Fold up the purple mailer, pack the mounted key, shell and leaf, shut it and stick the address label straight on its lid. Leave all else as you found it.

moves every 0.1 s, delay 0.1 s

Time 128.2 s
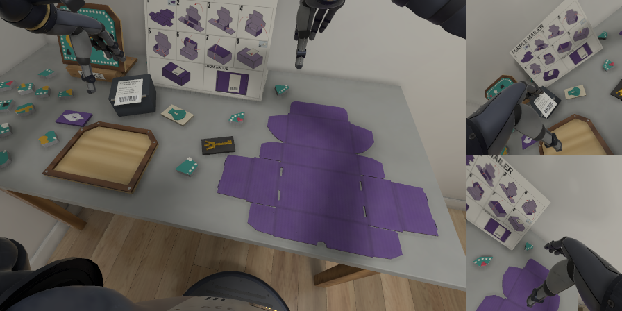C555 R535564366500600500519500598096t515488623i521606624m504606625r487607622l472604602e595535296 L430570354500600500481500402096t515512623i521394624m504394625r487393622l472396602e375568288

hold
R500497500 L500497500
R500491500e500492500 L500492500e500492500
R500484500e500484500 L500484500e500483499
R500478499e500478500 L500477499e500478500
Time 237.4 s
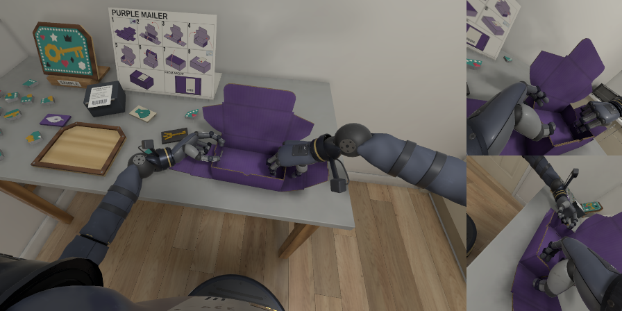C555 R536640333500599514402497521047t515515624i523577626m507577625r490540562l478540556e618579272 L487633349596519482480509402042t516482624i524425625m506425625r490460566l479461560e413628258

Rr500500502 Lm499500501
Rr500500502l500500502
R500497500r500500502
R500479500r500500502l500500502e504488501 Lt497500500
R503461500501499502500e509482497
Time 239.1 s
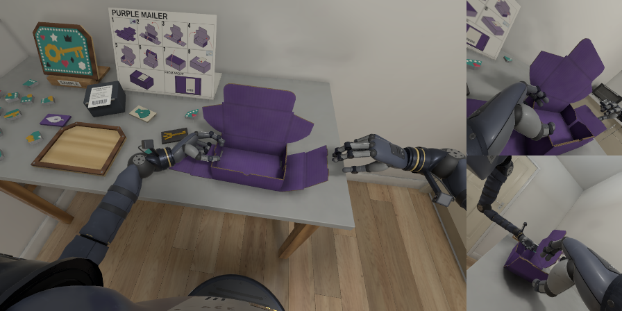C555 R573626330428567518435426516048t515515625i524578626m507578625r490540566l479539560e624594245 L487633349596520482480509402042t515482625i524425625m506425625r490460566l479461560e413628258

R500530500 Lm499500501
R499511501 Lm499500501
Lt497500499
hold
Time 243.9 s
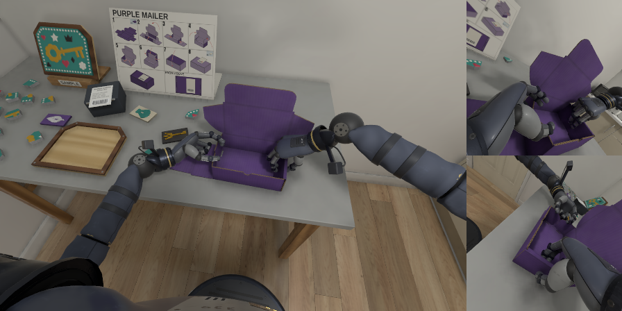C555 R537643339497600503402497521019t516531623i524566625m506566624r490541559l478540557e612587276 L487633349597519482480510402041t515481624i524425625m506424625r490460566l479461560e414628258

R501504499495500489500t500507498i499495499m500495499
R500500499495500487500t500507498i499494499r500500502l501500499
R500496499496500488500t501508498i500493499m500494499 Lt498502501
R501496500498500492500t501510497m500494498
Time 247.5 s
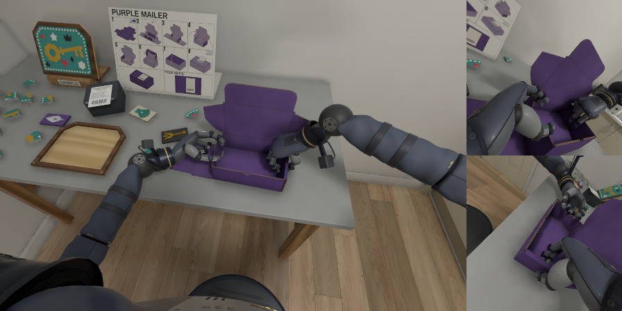C555 R537642338514599497403514520012t516534624i523561624m507561624r490542558l479540555e609582281 L487633349597519482480510402042t515482625i524425625m506425625r490460566l479461560e413628258

R500498500t502523490i499491497m499491496l500501498 Lt497501500
Rt501518493i500496499m500496498l500501498 Lm500499500
R500499501500501500500t503526488i499492497m500492496
Rt503530486i498489496m500490496r499500500l500501498
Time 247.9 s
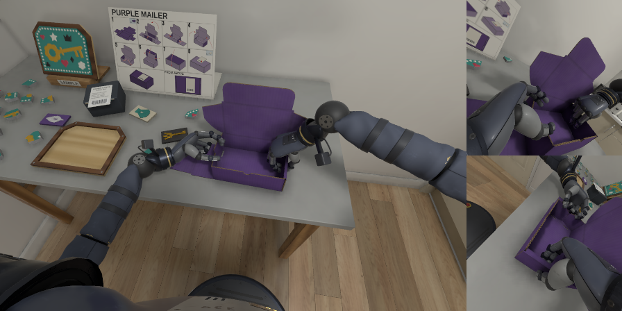C555 R537641338517598496404518520009t516535623i523559624m506559623r490543556l478541552e608581283 L487633349597519482480510402042t515482625i524425625m506425625r490460566l479461560e413628258

R500499500501500503500t504533484i498486495m499487495
R501499500502500509500 Lt498501499
R502498500502501514500i499489496m499490495r500499500
R503498500502501516500t504533483i499492497m500492496
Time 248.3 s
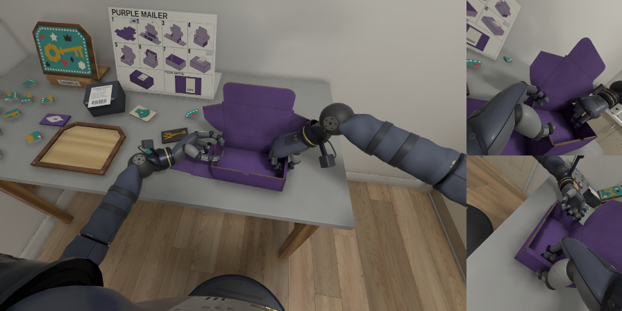C555 R537641338510599499402510520004t516536623i523555623m506554623r489544556l478542551e609582281 L487633349597519482480510402041t515481624i524425625m507424625r490460566l479461560e413628258

R503498500503501516500m500493496 Lt497503500
R502498500503501516500 Lm500501500
R502498500502501516500
R502499501502501516500
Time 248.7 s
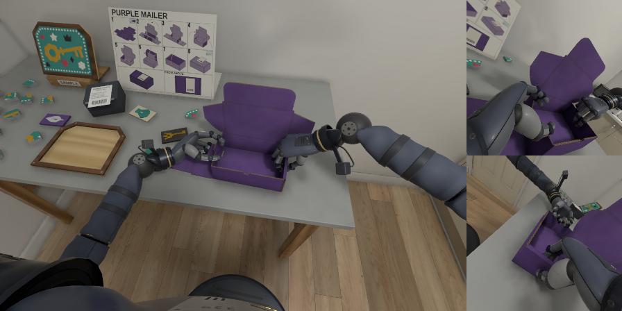C555 R537640338488599503403487519004t517535624i523555623m506555623r489544556l478542551e613587273 L487633349597519482480510402041t516481624i524425625m507424625r490460566l479461560e413628258

R502500501502501513500t502534483 Lm499501500
R501500500500501507500 Lt496503500
Ri498491496
hold
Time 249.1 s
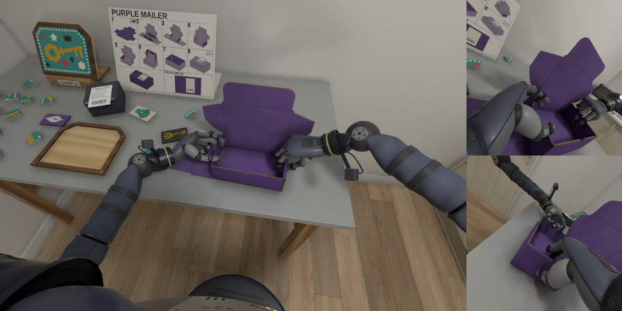C555 R537640338474596506405474519005t516536624i523556624m506556623r489544557l478542551e615591268 L487633349597519482480510402041t515481624i524425625m506425625r490460566l479461560e413628258

Lt496503500
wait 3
L500502500499500500500
hold
L500502500499500501500t496503500
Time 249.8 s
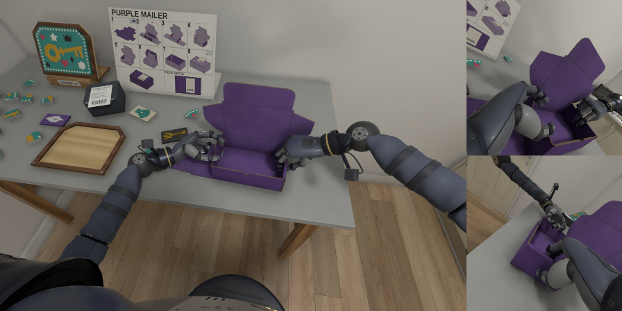C555 R537640338474596506405474519005t516536624i523556624m506556623r489544557l478542551e615591268 L487633349597519482480509402042t515482624i524425625m506425625r490460566l479461560e413628258

hold
L500503500499500500500
hold
Lm499500501
R499500501499501500500t501530485i499493497m499493496
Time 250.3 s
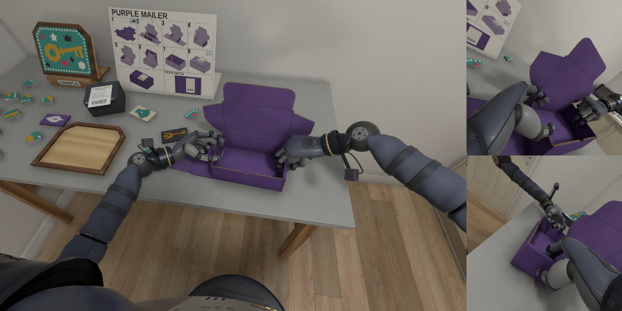C555 R537640338474596506405474519005t516536624i523556624m506556623r489544557l478542551e615591268 L487633349596519482480508402042t514482624i524425625m506425625r490460566l479461560e413628258

R498501501498501495500t500525489i499495498m499496498
R496501500496501489500t499521491i499497499m500498499e498486514
R495502500495501486500t499518493i499498499m500498499e496483518 Lt498502500m500500499
R496503501496501486500t499515494m500498499 Lm500500499
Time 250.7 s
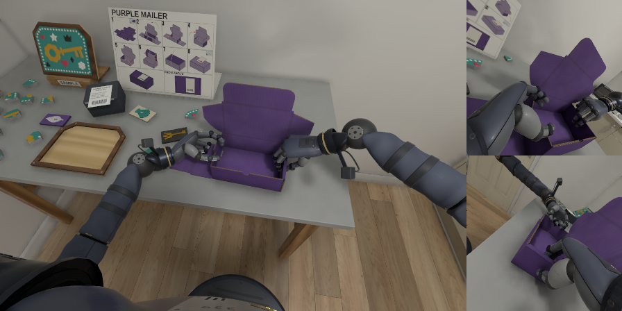C555 R537641338483598504404483520005t516537623i523557624m506557624r490544556l478542551e614588271 L487633349596519482480508402043t514483624i524425625m506425626r490460566l479461560e412628258

R497507501497501491500t499512495 Lt499501500
R499511500t500511496i500497499 L501502500
R501515499t500511496i500498499m500498499
R501520499t500511496
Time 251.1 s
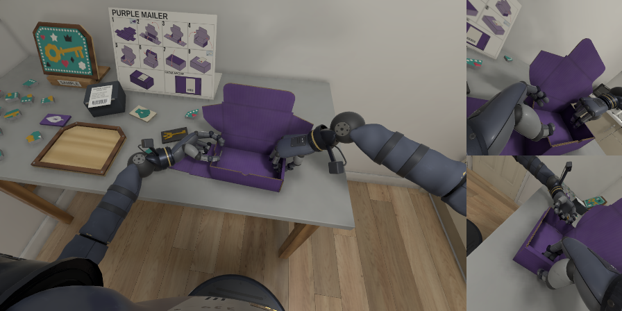C555 R536642339496600502402496522005t515538623i523558624m506558624r490543555l478542550e612585276 L487633349596519482480508402043t514483624i524425625m506425625r490460566l479461560e413628259

R501520499t501509497m500497498 Lt500501500
Rm500498499
Lt500500501
hold
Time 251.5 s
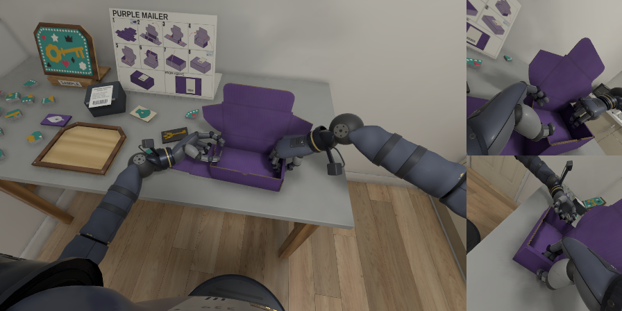C555 R536643340496600503402496522006t515536623i523557624m506557623r490543554l478542550e612586276 L487633349596519482480508402043t514483624i524425625m506424625r490460566l479461560e413628259

hold
Lt500499500
Rt501507498r500500501 Lt500499499
R502519498t500502499i500499500m500499500
Rt500499500i500501500m500501500 Lm499501500
R503519498t500499500i500502500m500502500r500500501
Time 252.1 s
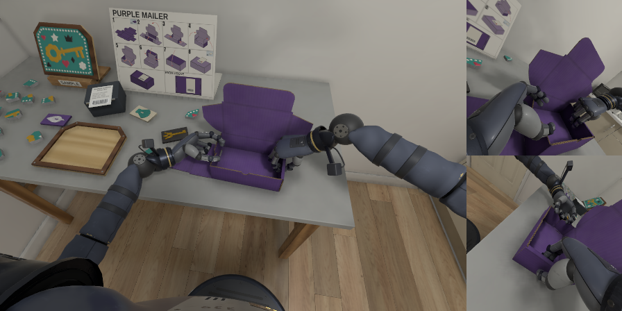C555 R536643340496600504402496521006t516535623i523557624m506557623r490543554l478542550e612586276 L487633349596519482480508402042t515482625i524425625m506424625r490460566l479461560e413628259

R504518498t500501500
R504512498t500500499i500502500m500502500
R504505498t500498499i500503500m500504500 Lm500501500
R504499498 L501502502t500499500
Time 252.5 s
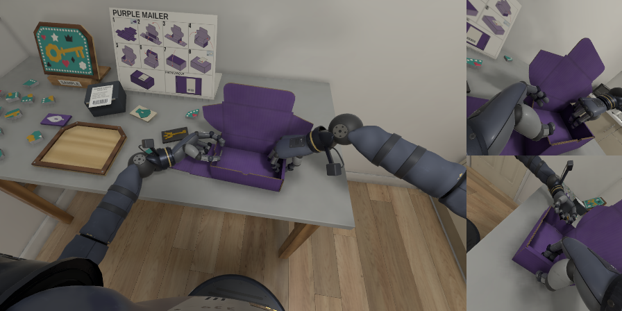C555 R536643339497600504402496521011t515533624i523559624m506559623r490543553l478542550e612586276 L487633349596519482480508402042t515482624i524425625m506425625r490460566l479461560e413628259

R503492498t500498500
R501481499m500502501r500499502l500499501
R500473500t500498501i500503501m500503501r500497503l501498503
R500471501t500497501i501504501m500503501r500498505l501497504e505485503 Lm499499501
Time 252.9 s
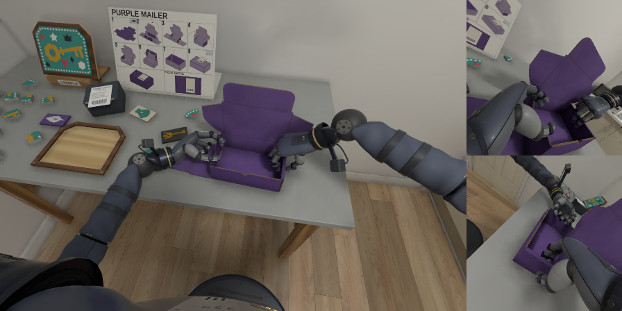C555 R536638338497600501402497522016t515531623i523561624m506562624r490543555l478542551e613584275 L487633349596519482480508402041t515482624i524425625m507426625r490460566l479461560e413628258

R501474501i501504501m500503501r500499504l500499504
R501485500t500498501r500500507l500499503 Lm499499500
R500495500i500501501 Lm499499500
Rl501500502
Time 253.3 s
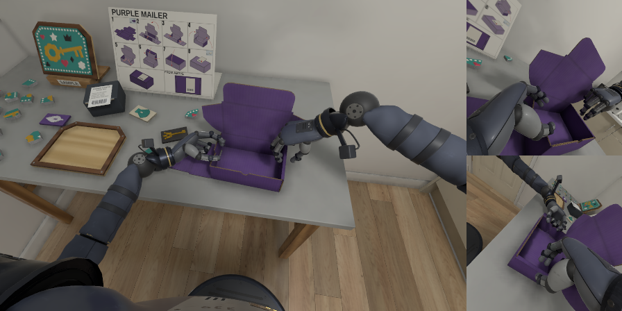C555 R537628338497600501402497522023t515528624i524565625m506566625r490541561l478540556e615579276 L487633349596519482480508402041t515481624i524425625m507425626r490460566l479461560e413628258

Rr500500502
R497500501501500499500t500505500i500496500m500496500r500500502l501500503 Lt499500500
R485498503507502496500i500495500 Lm499499500
R472498507512503494500t500505500i500494500m500496500
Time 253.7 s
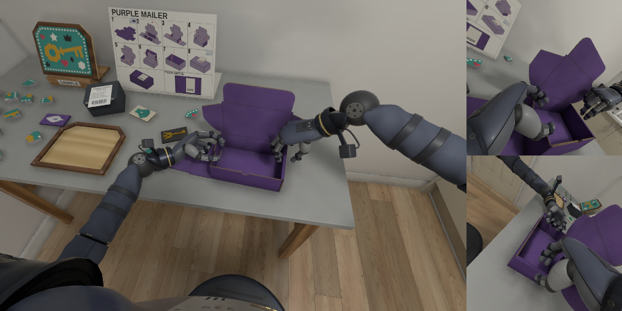C555 R536627338497600501402497522022t515528624i524565626m506565625r490541565l479539558e614579277 L487633349596519482480508402041t515481624i524425625m506425626r490460566l479461560e413628258

R464509511511503495500t500505500i500494500m500496500 Lm499498500
R465525513507502497500t500504500i500494500m500496500 L500501501t500501500
R477540510t500504500i500494500m500495500 L501496501
R491547505501500500500t500505500i500494500m500495500e487520500 L502490500
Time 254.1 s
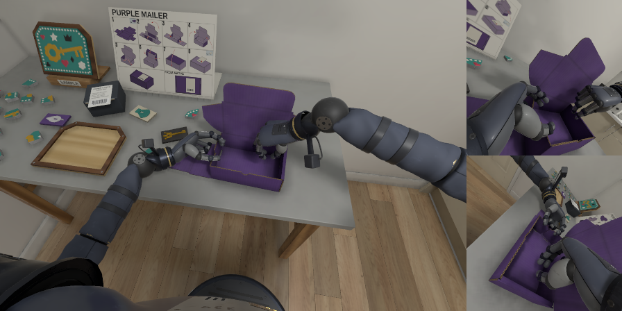C555 R523632343505599515403501526009t515534624i524558626m506560625r490541566l479539559e607581283 L487633349596519482480508402041t515481624i524425625m506424625r490460566l479461560e413628258

R500537500t500505500i500494500m500495500e494515496 L503487499
R502522498t500505500m500495500e498509496 L499485499m501501500
R502515498t500505500m500495500 L479485500
R502514499t500505498i499497498m500498499 L461485501
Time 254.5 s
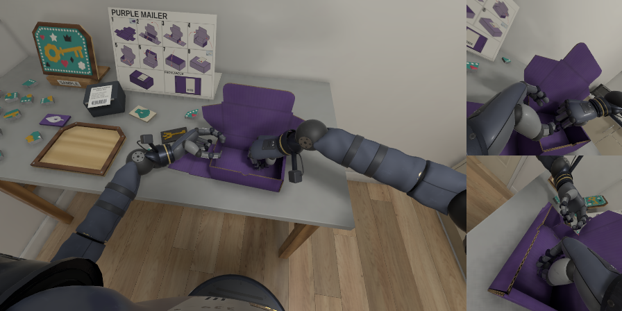C555 R520647344505599516403500525000t515540625i524551626m506554625r490541566l479539559e603588283 L487628349596519482480508402043t515482624i524425625m506423626r490460566l479461560e411627259

R503513499t502517493i498493496m500493496r500500498l500500498 L470491500
Rt502518493i498494497r500500497 L490498501
Rt504530485i496488494m499487493r500500497l501500497
R506512499t506534481i495486493m498485491r500500497l501501497
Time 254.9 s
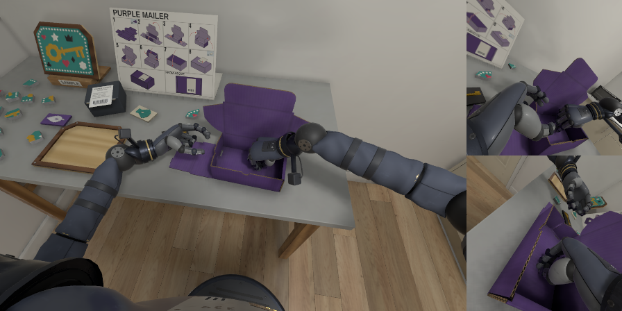C555 R520648344504598517403499526000t514543624i523548624m507551624r490541565l479539558e603589283 L477624349596519482480508402042t515482624i524425625m506424625r490460566l479461560e406624258

Ri496485493r500500497
Rt507532482r500500497l500500498
Rr500500497l500500498 L501501503
Rl500500498
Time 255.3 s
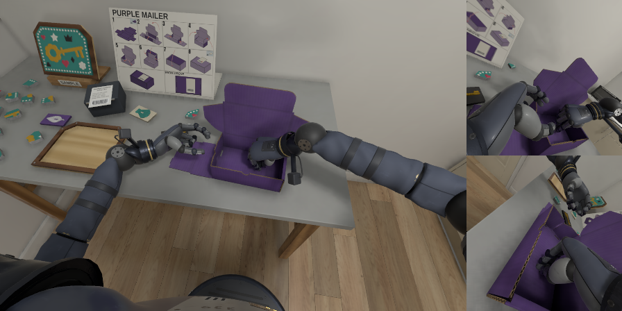C555 R520648344503599517403499526000t514546623i523546624m506550624r490540561l479540555e603589283 L477624349597519482480508402042t515482624i524425625m506424625r490460566l479461560e406625258

Rt505524488i497491495m499489494r500501497l500501498
Rt504516493i498495498m499494497l500501498
Rt503507496i499500499m499498499r500501497l500501498
Rt502507496i498501500l500501498
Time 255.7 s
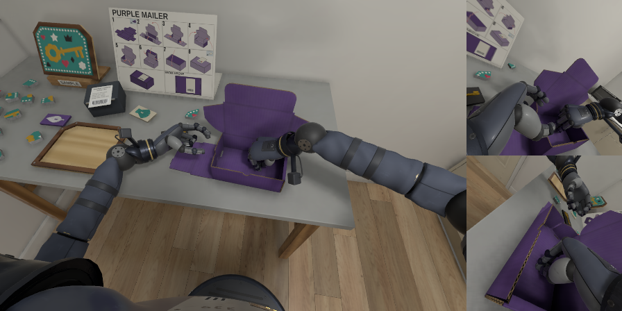C555 R520648344503598517403499526000t515545623i525545623m507550624r490541558l479541552e603589283 L477624349596519482480508402042t515482624i524425625m506424625r490460566l479461560e406625258

Rt505522489i497494497m499491495r499501499 L498500503503503504500
Rt506532482i496488494m499486491r499502499l500501500 L492499505509509511500
L487498507513512516500
Rt506530484i496488494 L486497506514513518500
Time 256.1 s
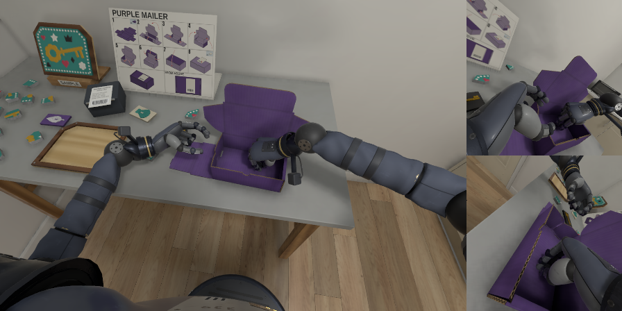C555 R520649344504599517403499525000t513546622i523546623m504550624r490542556l478542551e603589283 L475624350593528478473512404042t515482624i524425625m506424625r490460566l479461560e403623262

L488498506514513518500
Rm498485491 L488498506514513517500
Rt505524486i497490495m498487493r500501499l500500499 L488497505514513517500
Rt504516491i498495498m498491496r500501498l500501498 L488497504514514518500
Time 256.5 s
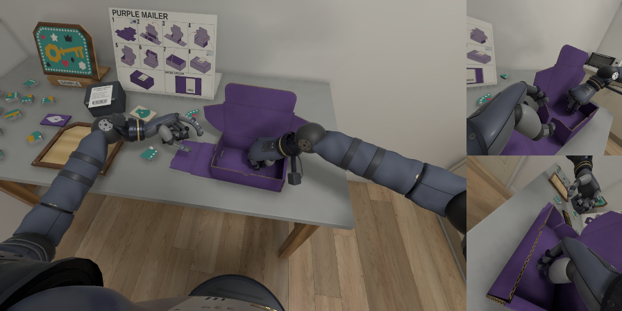C555 R520648344504599517403499526000t515548622i523545623m507551624r490543556l478542551e603589283 L468624351577557470451522416042t515482624i524425625m506424625r490460566l479461560e397616271

Rt504508495i501499500m498496498 L488498505515514518500
Rt504500499i505503502m498499499r500501498l500501498 L489498505514513517500
Rt503495500i504505502m500501500r499500500l500499501 L489498504514513517500
Rt502496500i503507503m500502501r500499503l501498503 L489498503514513517500
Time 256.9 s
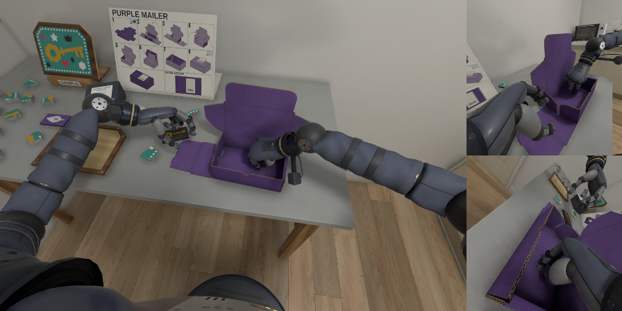C555 R520649344504598517403499526000t513547621i523544623m504552625r490544554l478543549e603589283 L462624353552581472429523434042t515482624i524425625m506424625r490460566l479461560e393608279

Rr500498504l501498504 L492499502511510513500
Rt502499500i503507503r500498504l501498504 L496499502505505506500
Rt502499500r500499503 L500500501501501502500
Ri504508503m501499500 L501501501
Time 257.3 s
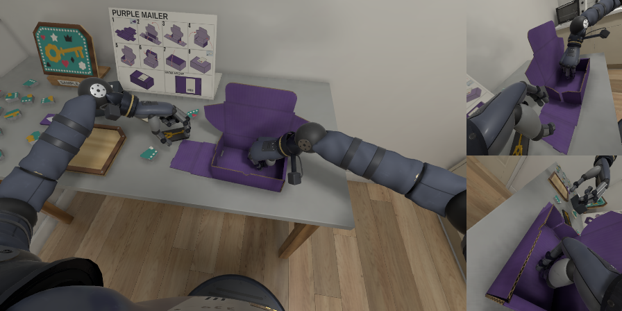C555 R520649345504598517403499526000t512543621i523544623m504554626r490542558l478541552e603589283 L457623354532592479416518448042t515482624i524425625m506424625r490460566l479461560e391603284

Rr500500501l501500501
Rr500500501
hold
Rt502499500 L501500500
hold
Rm500499499 L501500500
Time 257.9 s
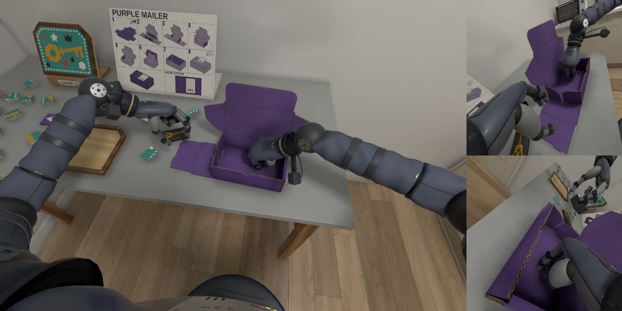C555 R520649345504598517403499526000t512543621i523544623m505553626r490542560l479540554e603589283 L458623354532593479416517448042t515482624i524425625m506424625r490460566l479461560e391603283

hold
Rt501499500i504508502
Ri505508503m500499500
Lt500503501i499495501m499504498
Lt500512502i497485502m499518487
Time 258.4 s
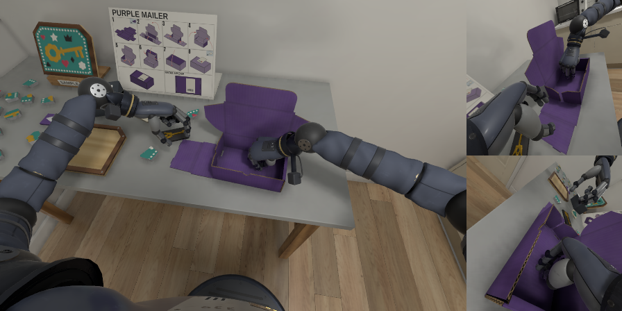C555 R520649345504598517403499526000t512543620i524544623m505553625r490542560l479540554e603589283 L458623353532593479417517448042t515482624i524425625m506424625r490460566l479461560e391603283

Rm500498499 Lt500522500i495477500m499530468
Lt500525498i494478498m500526458
L501500501t501519497i494484496m501514467
Lm501503483
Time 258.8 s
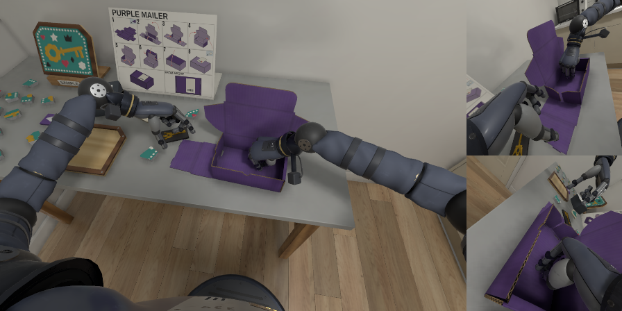C555 R520648345504598517403499526000t512542620i524544623m505552625r490542560l479540554e603589283 L458623353532593479417517448059t515502625i519403626m505454595r490460566l479461560e391603283

Lm501502493
Lt500501500m500500495
Rm501498499
hold
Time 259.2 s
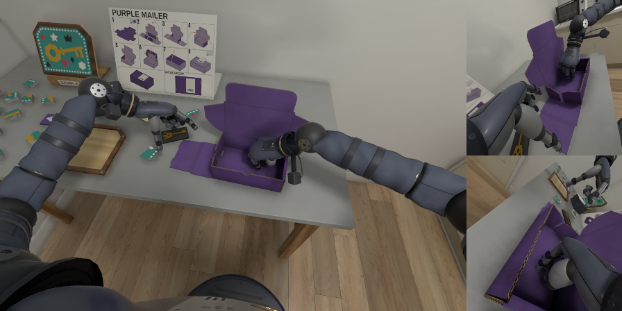C555 R520648345504598517403499526000t512542620i524544623m505552625r490542560l479540554e603589283 L458623353532593479417517448071t515512623i515395623m506457576r490460566l479461560e391603283

L500501501t500496501i500505502
L498506504505507501500t500488501i500517499
L495513507512516503500t500486501i500518496
L494517509515521505500t500488500i500513493
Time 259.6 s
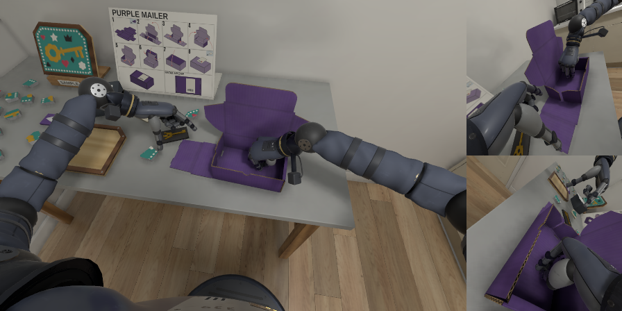C555 R520648345504598517403499526000t512542620i524544623m506552625r490542560l479540554e603589283 L457624354530593481414518452065t515509624i515401625m506457574r490460566l479461560e391603284

L494518510515522505500t500494499i501511484
L494521509514523504500t500498497i500504492
Rt502500500 L495525508512524504500t500494493i500504492
L497531506508525503500t501489485i500502496
